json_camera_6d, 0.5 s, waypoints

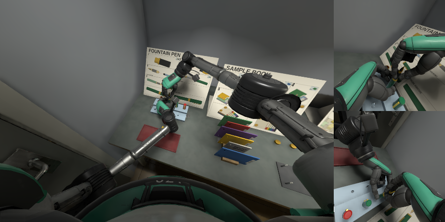R 15 -88 650, -1 58 81, -94 28 -21, 0, tips 15 39 124, 24 56 126, 6 51 125, -10 43 56, -22 42 51. L 10 -57 683, 41 -31 86, 88 38 -28, 19, tips 15 -30 124, 24 -64 125, 7 -64 125, -10 -40 66, -21 -39 60. Base. Head 1 50. Camera 571, 0 -60 -80
{"right": {"position": [0.015, -0.088, 0.650], "rotation": [0.350, 0.765, -0.540, -0.937, 0.279, -0.212], "gripper": 0.000, "thumb": [0.015, 0.039, 0.124], "index": [0.024, 0.056, 0.126], "middle": [0.006, 0.051, 0.125], "ring": [-0.010, 0.043, 0.056], "little": [-0.022, 0.042, 0.051]}, "left": {"position": [0.010, -0.057, 0.683], "rotation": [0.238, -0.871, -0.430, 0.881, 0.380, -0.282], "gripper": 0.019, "thumb": [0.015, -0.030, 0.124], "index": [0.024, -0.064, 0.125], "middle": [0.007, -0.064, 0.125], "ring": [-0.010, -0.040, 0.066], "little": [-0.021, -0.039, 0.060]}, "base": [0.000, 0.000, 0.000], "head": [0.018, 0.874]}

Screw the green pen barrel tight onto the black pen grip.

{"right": {"position": [0.016, -0.087, 0.651], "rotation": [0.333, 0.770, -0.545, -0.943, 0.270, -0.196], "gripper": 0.000, "thumb": [0.018, 0.052, 0.119], "index": [0.021, 0.042, 0.121], "middle": [0.006, 0.051, 0.124], "ring": [-0.010, 0.043, 0.056], "little": [-0.022, 0.042, 0.051]}, "left": {"position": [0.011, -0.057, 0.682], "rotation": [0.239, -0.871, -0.430, 0.881, 0.380, -0.281], "gripper": 0.016, "thumb": [0.015, -0.032, 0.124], "index": [0.024, -0.061, 0.125], "middle": [0.007, -0.060, 0.125], "ring": [-0.010, -0.040, 0.066], "little": [-0.021, -0.039, 0.060]}, "base": [0.000, 0.000, 0.000], "head": [0.017, 0.874]}
